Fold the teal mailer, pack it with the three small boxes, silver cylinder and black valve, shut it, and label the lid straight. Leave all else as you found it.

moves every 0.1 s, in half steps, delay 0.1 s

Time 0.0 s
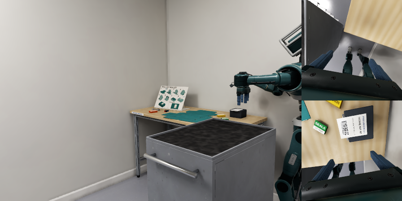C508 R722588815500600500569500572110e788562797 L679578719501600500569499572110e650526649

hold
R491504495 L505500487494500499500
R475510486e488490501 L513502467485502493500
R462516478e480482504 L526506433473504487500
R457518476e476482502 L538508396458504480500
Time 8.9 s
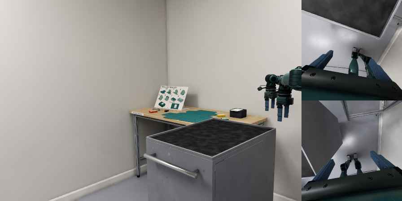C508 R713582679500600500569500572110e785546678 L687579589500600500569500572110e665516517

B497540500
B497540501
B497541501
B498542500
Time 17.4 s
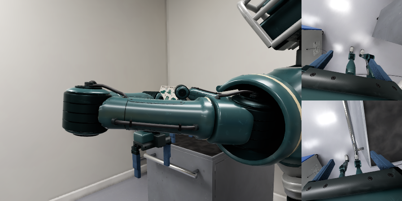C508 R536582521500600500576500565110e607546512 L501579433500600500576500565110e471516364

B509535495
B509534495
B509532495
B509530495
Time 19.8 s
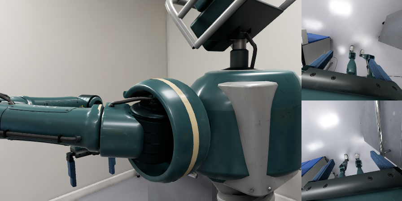C508 R497582509500600500580500561110e569546497 L458579424500600500579500561110e425516356

B530511491
B533512491
B537513490
B540515489
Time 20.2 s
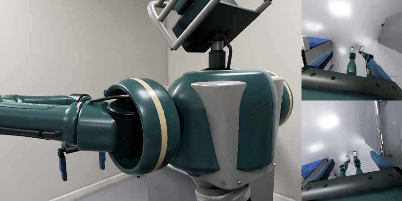C508 R490582518500600500581500559110e560546504 L448579433500600500581500559110e413516367

B544516487
B547517486
B550518486
B552519485
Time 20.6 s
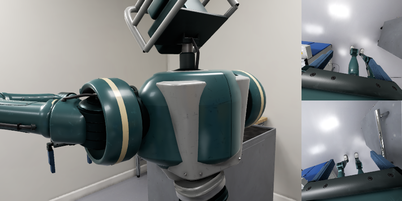C508 R478582531500600500583500556110e549546514 L434579448500600500583500556110e396516382

B555520484
B558521483
B561522483
B563522483
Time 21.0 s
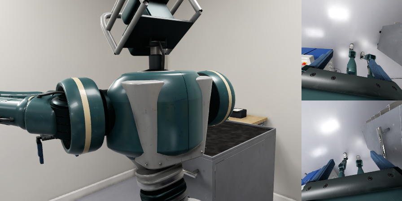C508 R465582548500600500586500552110e534546528 L416579467500600500585500552110e376516403

B565523482
B566523481
B568524480
B570525480
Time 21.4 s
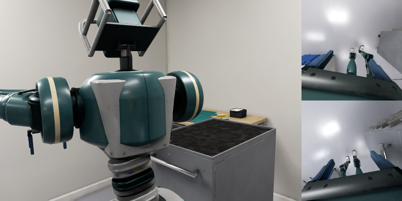C508 R449582569500600500588500547110e518546545 L397579490500600500588500547110e353516429

B571525480
B571525480
B572526479
B573526479
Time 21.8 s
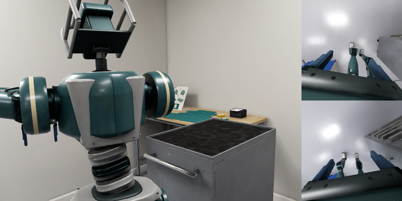C508 R434582592500600500591500542110e501546564 L377579517500600500591500542110e330516459

B573526479
B573526480
B573526479
B573526479
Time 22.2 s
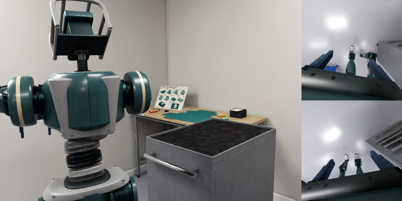C508 R420582618500600500593500536110e485546586 L358579546500600500593500536110e308516491

B572525479
B571525480
B570525480
B569525481
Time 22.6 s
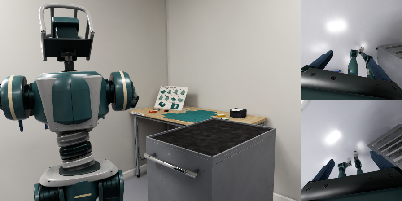C508 R406582647500600500596500529110e467546613 L340579580500600500595500530110e283516532

B568524481
B566523481
B563523482
B561522483
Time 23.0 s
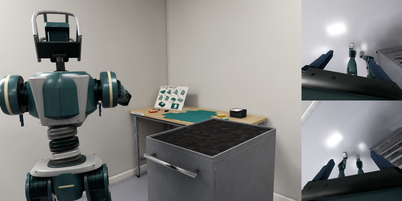C508 R396582672500600500597500524110e455546634 L326579609500600500597500524110e267516563

B559521483
B557520484
B554520485
B551519485
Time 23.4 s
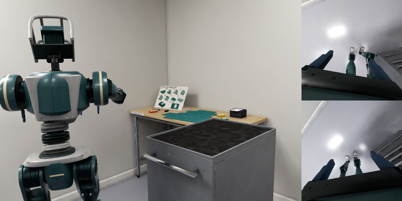C508 R389582694500600500598500519110e446546653 L316579634500600500598500520110e255516591

B548517486
B545516487
B542515488
B539514489
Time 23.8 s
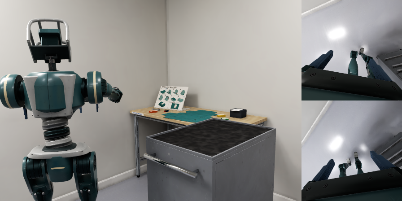C508 R384582710500600500599500516110e441546665 L309579653500600500599500516110e248516609

B535513490
B531512491
B527510492
B524508494
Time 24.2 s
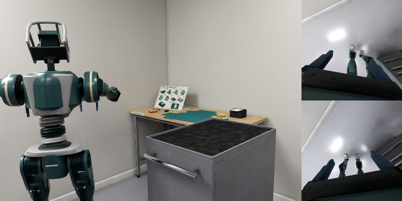C508 R380582725500600500599500512110e435546679 L303579670500600500599500513110e240516630

B520507495
B516506495
B512505496
B508503498
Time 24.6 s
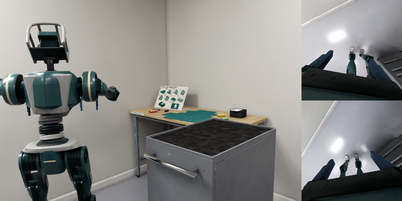C508 R379582732500600500599500511110e433546684 L301579678500600500599500511110e238516638

hold
B502500499
B505498497
B510496494
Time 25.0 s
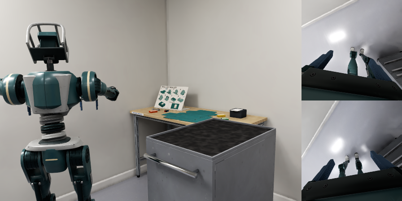C508 R378582733500600500599500511110e433546686 L300579681500600500599500511110e237516640

B515494492
B520492489
B524490486
B529489484
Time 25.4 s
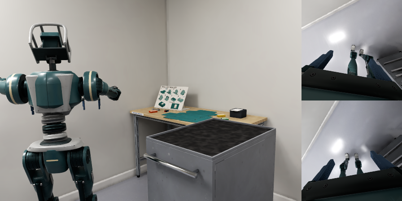C508 R383582739500600500600500508110e436546690 L304579688500600500600500509110e240516649

B533487482
B537485480
B541483477
B545482475
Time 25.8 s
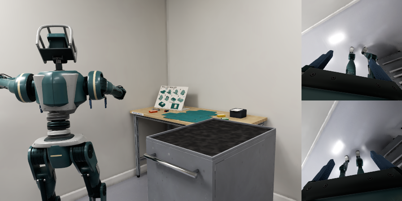C508 R397582754500600500600500502110e449546703 L314579707500600500600500502110e249516676

B548480472
B551478471
B555477469
B558476468
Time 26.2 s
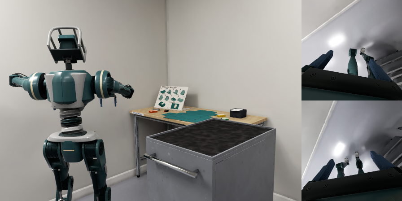C508 R414582769500600500600500495110e460546714 L328579729500600500600500495110e260516699

B560475466
B562473465
B565472463
B567472462
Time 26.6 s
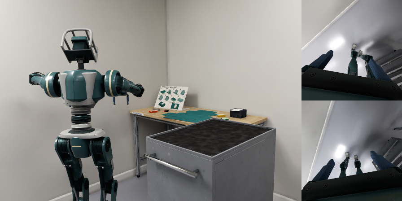C508 R439582790500600500599500485110e480546730 L350579758500600500599500485110e279516735

B568471462
B569471461
B569470461
B570470460
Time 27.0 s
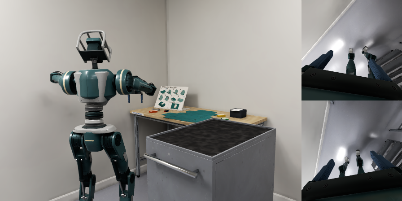C508 R471582809500600500597500474110e504546745 L379579788500600500597500474110e305516773

B570470460
B571470460
B570470461
B569470461
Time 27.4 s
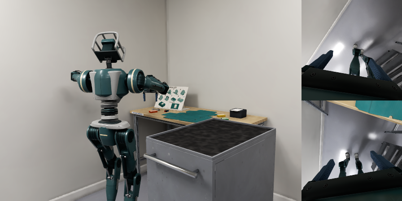C508 R506582826500600500593500463110e531546758 L412579815500600500593500463110e337516809

B568471461
B567472462
B565472463
B563473464
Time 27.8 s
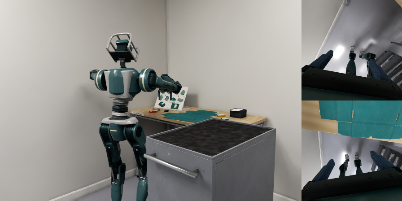C508 R545582839500600500587500451110e566546769 L451579841500600500587500451110e380516848

B561474466
B558476467
B555477469
B553478471
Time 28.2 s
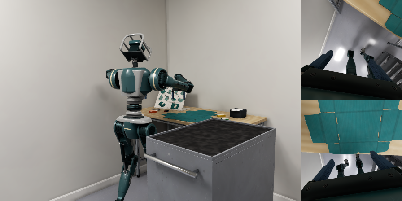C508 R578582845500600500582500443110e590546774 L484579857500600500582500443110e414516870

B550480473
B546481474
B541483476
B538484478
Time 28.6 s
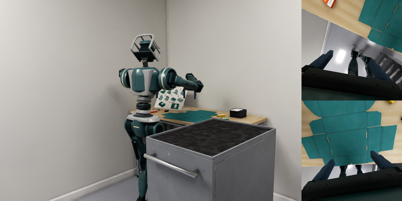C508 R604582849500600500577500436110e610546776 L511579867500600500577500436110e441516886

B534486481
B530488484
B525490486
B520492488
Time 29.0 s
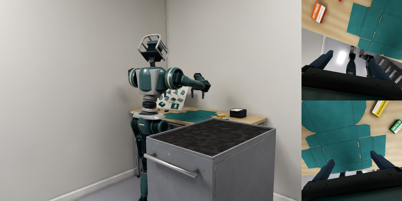C508 R622582849500600500574500432110e623546777 L530579873500600500574500432110e460516895

B516494491
B511496494
B506498496
hold
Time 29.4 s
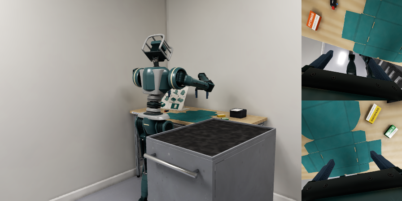C508 R629582849500600500572500431110e627546777 L538579875500600500572500431110e467516898

hold
hold
hold
hold
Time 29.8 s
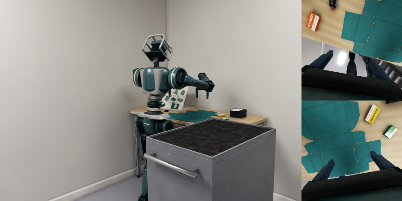C508 R629582849500600500572500430110e628546777 L539579875500600500572500430110e467516898

R496504484500500500460e508500483 L500512498500500500460
R490508463500500500460e520494462 L497528494500500500460
R481516434500500500460e533490430 L495554490500502500460
R475524410500500500460e533502408 L495574488500502500460
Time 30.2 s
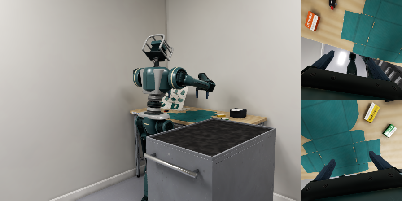C508 R629583846500600500572500430098e630546773 L539582875500600500572500430099e468517898

R469534393500500502460e524518397 L495584488500500500460
R467542387498500502460e515524392 L497582490500500500460
R466546385498502502460 L497564494500500500460
R467550387498502502460 L498540496500500500460
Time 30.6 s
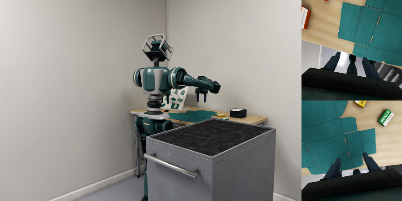C508 R623589825501600500572500430062e635548752 L538599873500600500571500430063e470524899

R469550395500500502460 L500518498500500500460
R472550404500500502460 L500506498500500500460
R479538430500500500464 L500500500500500500464
R485526455498500500500
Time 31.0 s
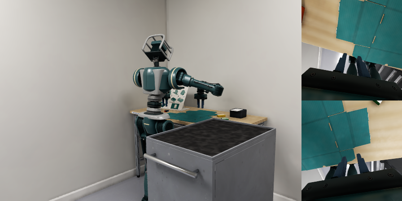C508 R616599803500600501571500430026e634550730 L537604872500600500571500430027e471526899

R494512480
hold
R502500500 L500500500
hold
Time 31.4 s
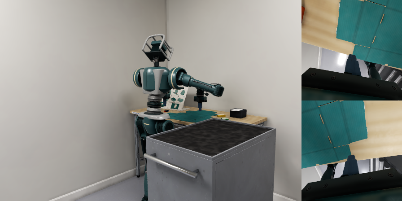C508 R614603797500600500571500430000e633550724 L537604872500600500571500430000e471526899

R500502500 L502500500500500500540
R502514498 L518502498500500500540
R502534498 L538504494500500500540
R506560495 L569508491500500500540
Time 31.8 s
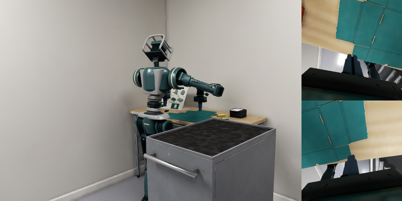C508 R614604797500600500571500430000e633550724 L539604872500600500571500430009e472527899

R506580495 L599510488500500500540
R506588495 L619512486500500500540
R504582496 L623514484500500498540
R502564496502500500500e492514501 L615520483500500498540
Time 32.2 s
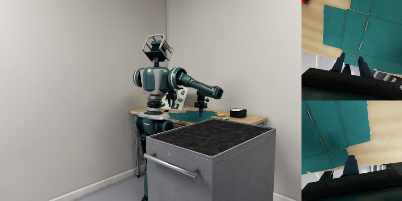C508 R615622796500600499571500430000e630557723 L561607869499600500571500430050e498530897

R500546498 L601528482500500498540
R502528500 L578540478500500498533
R500516500 L554552477
R500510500 L536562478
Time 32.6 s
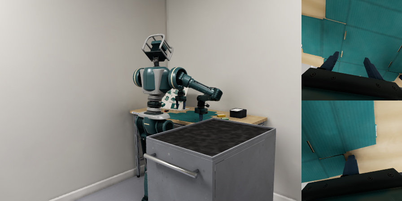C508 R616630795500600500571500430000e629558723 L580614864500600499571500430086e515536890

L526564481
L517562486
L509556493
L506548497
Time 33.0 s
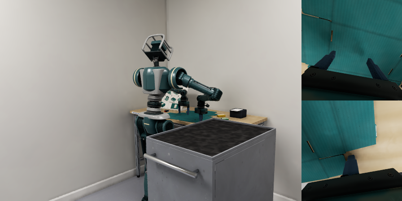C508 R616630795500600500571500430000e629558724 L585627860500600500571500430096e520544885

L504536500
L500530500
L500536500
hold
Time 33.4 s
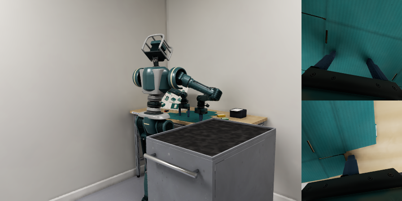C508 R616629795501600501571500430000e629558724 L585630860501600500571499430096e520545884

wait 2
R495506507
R489500513
R486500518
R489498515
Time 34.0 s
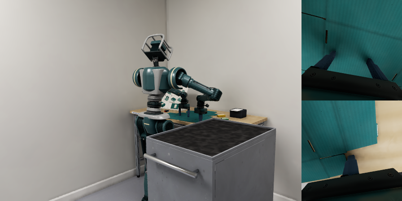C508 R614629796500600500571500430000e629559726 L585630860501600500571499430096e520545885

R497496510
R495492511 L500536500
R495486511
R495482511 L500536500
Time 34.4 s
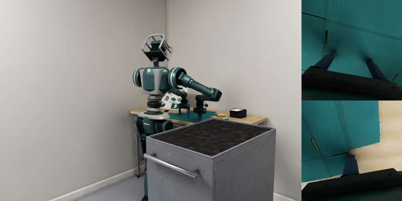C508 R613628797501600499571499430000e629559726 L585630860501600500571500430096e520545885

R493476513505498508500
R491470515509498511500
R486464519514500515500
R480460526516500517500
